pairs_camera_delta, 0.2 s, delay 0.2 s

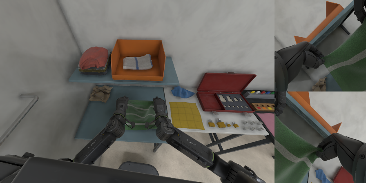R 108 70 621, -2 -6 100, -1 -100 -6, 4, tips 13 34 103, 18 50 105, 4 50 105, -11 47 103, -23 47 92. L -66 64 627, 7 -6 100, -9 99 6, 0, tips 14 -37 102, 18 -51 106, 4 -48 105, -10 -44 102, -23 -45 92. Base. Head 7 50. Camera 1575, 0 -64 -77

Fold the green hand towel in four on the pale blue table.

R: position x=+1 y=-7 z=+51 rotation rx=+0.6 ry=+0.0 rz=+0.0 grip=-4 thumb thumb_x=+1 thumb_y=+13 thumb_z=-5 index index_x=-1 index_y=-10 index_z=-4 middle middle_x=+0 middle_y=-5 middle_z=-2 ring ring_x=+1 ring_y=-2 ring_z=-1 little little_x=+0 little_y=+0 little_z=+0 | L: position x=+1 y=-7 z=+51 rotation rx=+1.0 ry=+0.0 rz=-0.1 grip=-1 thumb thumb_x=+0 thumb_y=-11 thumb_z=-5 index index_x=-1 index_y=+11 index_z=-4 middle middle_x=+0 middle_y=+5 middle_z=-2 ring ring_x=+0 ring_y=+0 ring_z=+0 little little_x=+0 little_y=+0 little_z=+0 | base forward=+0 left=+0 turn_left=+0.0 | head pan=+0.0 tilt=-0.1
